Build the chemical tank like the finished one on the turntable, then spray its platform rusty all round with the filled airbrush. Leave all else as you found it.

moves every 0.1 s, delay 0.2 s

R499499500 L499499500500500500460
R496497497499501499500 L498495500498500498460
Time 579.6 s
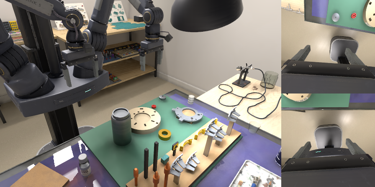C530 R443581414500600500430500429110e378484392 L514585460500600500430500429110e468484507

R492494491498502497500 L496488499495500494460
R483486481495504495500 L493474497488500488500
R474478471491506492500 L490460494481500481500
R467472463489508490500 L487448494476500476460
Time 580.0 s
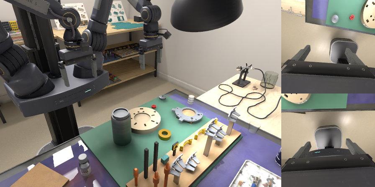C530 R440579410503600497428500431110e371483394 L513580459508599492430500429095e461483513

R463470458487509489500 L485441493473500473460
R463469456487509490500 L485438493473500473461
R464469456486509491500 L486437493473500473500
R463468455486509491500 L485437494473500473500
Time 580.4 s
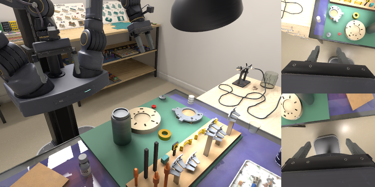C530 R426567394517596479420501440110e344483405 L508558457542581460430500429038e435488537

R462468457485509491500 L485440495474500474500
R462468456485510492500 L487451496479500479500
R462468456485510493500 L491466498485500485500
R464468456485509493500 L496482498492500492500
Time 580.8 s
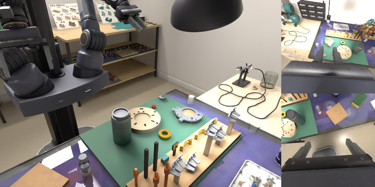C530 R411554376525587458413501450110e323490421 L502534455565543437430500428028e413501550

R465469458485509493500 L499492499
R471474465487507495500
R480482476491505497500
R489490486495503499500
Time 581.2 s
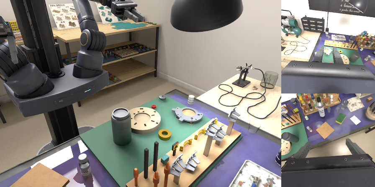C530 R397542359526575439408501461110e314496433 L500529454567534434430500428028e409504551

R496496494
hold
hold
hold
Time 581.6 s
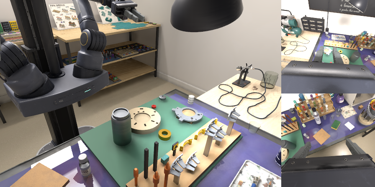C530 R394540356525572435407500463110e313497435 L501529454567534435430500428028e410504551

hold
B503502499
B512508496
B525516493
B537524490
B547530487
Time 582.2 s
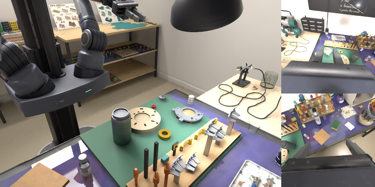C530 R397540355525572435407500464110e318497435 L505529452567534434430500429028e416504550

B551533485
B554535484
B552534485
L500500500 B548531486
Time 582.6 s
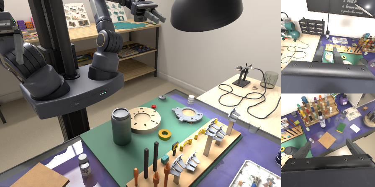C530 R417540349522572434405500468110e340497433 L528529442564534431427500432028e442504544

B540526488
B528518492
B516511495
hold
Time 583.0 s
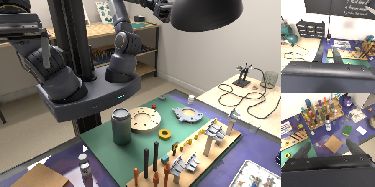C530 R433540344520572434404500471110e359497430 L547529433561535429424500434028e464504538

hold
hold
hold
hold
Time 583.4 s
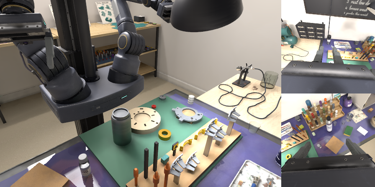C530 R433540344520572433404500472110e360497430 L548529433561534429424500435028e466504537

hold
hold
R507504500501499500460 L501507500503503502500
R516509500502498501460 L503518501507507505500
R532518501505496502460 L508535502514513510500
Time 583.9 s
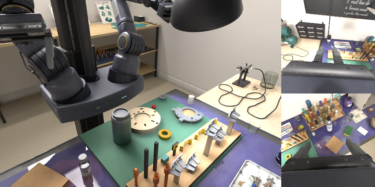C530 R434540344520572433404500472110e361496430 L548529433561535429424500435028e468504538

R545525502506494502460 L510550504520519514500
R554531502508493502460 L511561505527523515500
R556533502508493503460 L511565507530525513500
R557534501508493503472 L511563508531524510500
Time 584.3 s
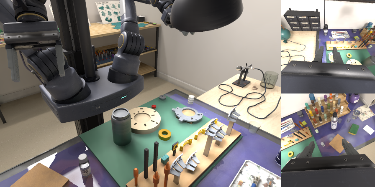C530 R448548345522577440406500465071e371488417 L551545434539558428412500453028e492505542

R558535502508492504500 L511558509529522508500
R557533502508492503500 L508541508522516505500
R556533503508492503500 L505525506514510502500
R555532503508493504500 L502512504506505500500
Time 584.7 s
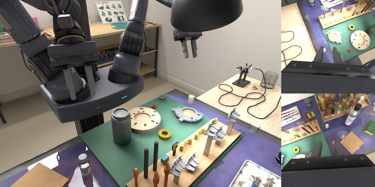C530 R472562346523584452410499456036e392482394 L556570437508587451401500484028e510494526

R556533503508493504500 L501504502
R556532503507492504500
R555532503507492504500
R555532503507492504500
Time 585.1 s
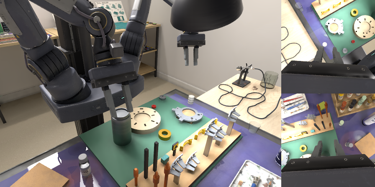C530 R495576347522591464415500447036e417487377 L557574438504591458400500491028e511491521

R555533503507492504500
R552532503506493504500
R543529502505494504500
R528524501503496502500
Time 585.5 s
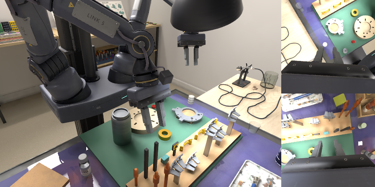C530 R518590348519595476421500438036e440498366 L557574438504590458400500490028e511491521

R512518500501498501500
R502509500
R499503500
R499500499500500499500
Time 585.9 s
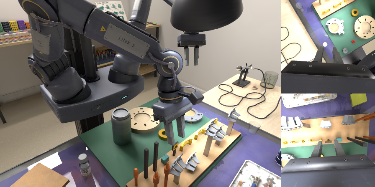C530 R528599348516597480424499435036e449506364 L557574438504590458400500490028e511491522

hold
hold
hold
R498498501 L498499500
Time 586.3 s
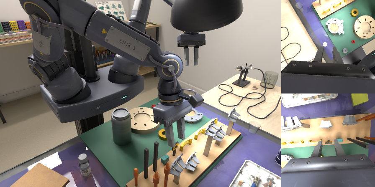C530 R528600348517597480424500435036e449506364 L557574438504590458400500490028e511491522

L497499500
R498498501
hold
hold
hold
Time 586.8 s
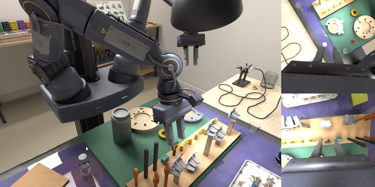C530 R528599348517597480424500435036e449505364 L556574438504590458400500490028e511491522

R499507499
R499514499
R499518499
R499515500
R499509500
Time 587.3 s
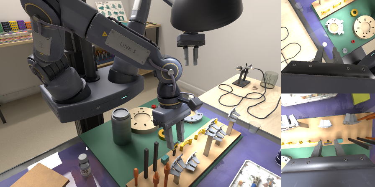C530 R528604348517597480424500435036e450507363 L556574438504590458400500490028e511491522

R499503500
hold
R499499500500500500486
hold
hold
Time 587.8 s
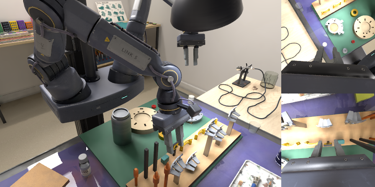C530 R528606348517597480424500435036e451508363 L556574438504590458400500490028e511491522

hold
hold
R499495501
R499491501
R499488500
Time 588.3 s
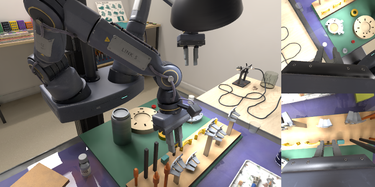C530 R528606348517597480424500435024e451508363 L556574438504590458400500490028e511491522

R499490500
R498493500
hold
hold
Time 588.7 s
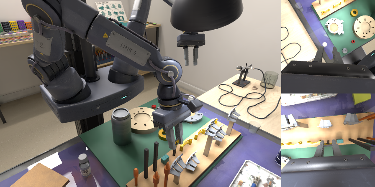C530 R528602348517597480424500435024e450506363 L556574438504590458400500490028e511491522

hold
R498492501
R496485505500499500500
R487483519500496500500
R475487534500493500500e478481508
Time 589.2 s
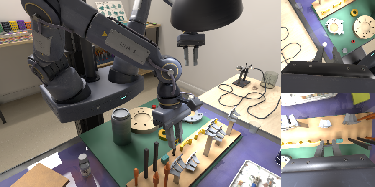C530 R527600348517597480424500435024e448505364 L556574438504590458400500490028e511491522

R466492546501491500500
R461497552501489500500
R459499556501488501500
R459499556500489501500 L499499500
